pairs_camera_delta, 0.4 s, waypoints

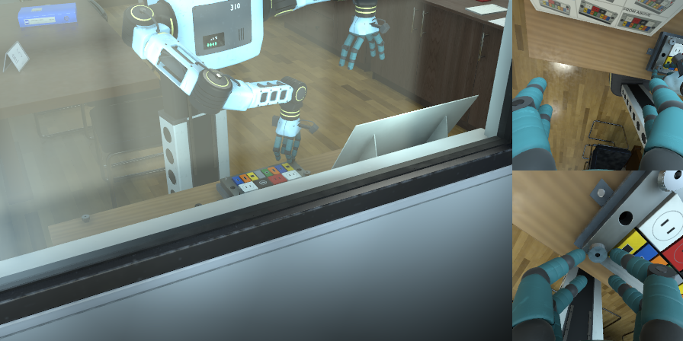R 94 -50 1855, -5 84 53, -39 48 -79, 26, tips 18 -21 131, 19 21 131, -19 21 131, -19 -21 131. L 321 -338 1799, 3 86 51, -81 31 -50, 112, tips 19 66 131, 19 -66 131, -19 -66 131, -19 66 131. Base. Camera 966, -3 -86 -51

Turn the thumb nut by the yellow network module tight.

R: position x=+2 y=+9 z=-15 rotation rx=-1.6 ry=-50.6 rz=-29.6 grip=-1 thumb thumb_x=+0 thumb_y=+0 thumb_z=+0 index index_x=+0 index_y=+0 index_z=+0 middle middle_x=+0 middle_y=-1 middle_z=+0 ring ring_x=+0 ring_y=+0 ring_z=+0 | L: rotation rx=+0.0 ry=+0.0 rz=+0.0 | base forward=+0 left=+0 turn_left=+0.0
